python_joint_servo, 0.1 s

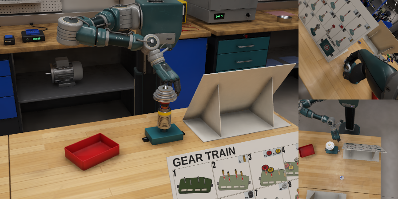R joints 93 48 -104 133 49 -60 64, 429 -27 990, 1 0 -100, 84 54 1, 25, tips 15 27 124, 24 67 125, 7 66 124, -10 43 56, -22 42 51. Torso joints 737. Base. Camera 1737 -421 1583, -89 21 -41, 22 97 1
arm.servo_j([1.615, 0.842, -1.815, 2.328, 0.851, -1.054, 1.124])
arm.gripper.move(0.025)
arm.move_thumb(0.015, 0.027, 0.124)
arm.move_index(0.024, 0.067, 0.125)
arm.move_middle(0.007, 0.066, 0.124)
arm.move_ring(-0.010, 0.043, 0.056)
arm.move_little(-0.022, 0.042, 0.051)
torso.move(0.737)
base.move(0.000, 0.000, 0.000)

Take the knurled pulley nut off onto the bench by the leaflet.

arm.servo_j([1.514, 0.811, -1.835, 2.320, 0.701, -1.096, 1.237])
arm.gripper.move(0.010)
arm.move_thumb(0.017, 0.042, 0.120)
arm.move_index(0.023, 0.060, 0.123)
arm.move_middle(0.006, 0.059, 0.122)
arm.move_ring(-0.011, 0.042, 0.056)
arm.move_little(-0.021, 0.042, 0.051)
